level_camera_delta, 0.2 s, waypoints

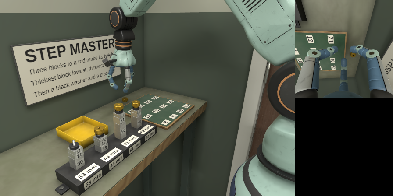R -97 264 756, -6 100 4, -46 -7 89, 35, tips 0 -26 146, 22 13 146, -22 13 146. Base. Camera 354, 0 38 92, 100 1 0

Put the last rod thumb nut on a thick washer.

R496521554504463500501t500501500i500500500m499501500 B500500500
